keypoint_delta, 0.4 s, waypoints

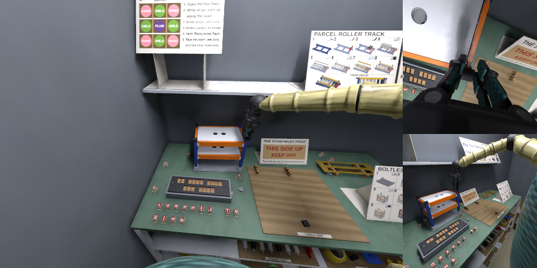R 282 488 673, 0 98 20, 100 0 -2, 26. Base. Camera 805, 0 58 81, 100 0 0

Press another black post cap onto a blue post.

R500510499513499502487499503 B500500500
